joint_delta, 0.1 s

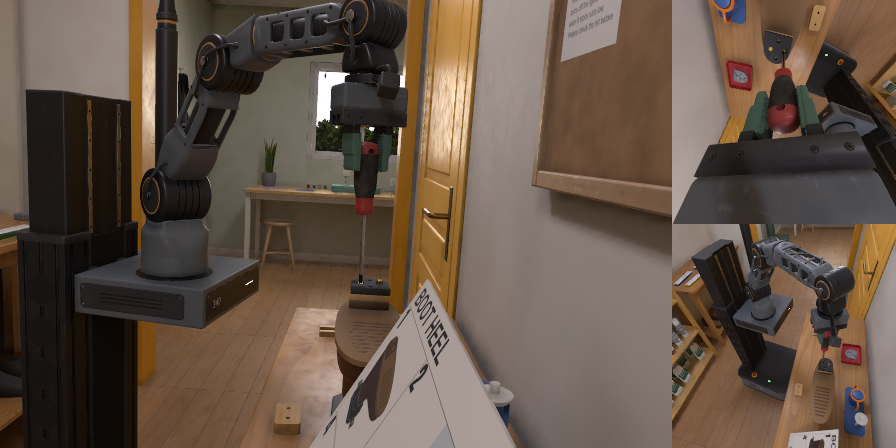R joints 32 30 60 0 89 25, 507 -279 369, 1 -1 -100, -83 -55 0, 31. Torso joints 505. Base. Camera 637 -1035 390, -21 97 -14, 97 22 5

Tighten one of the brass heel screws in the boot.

R500501504500501754490 B500500500
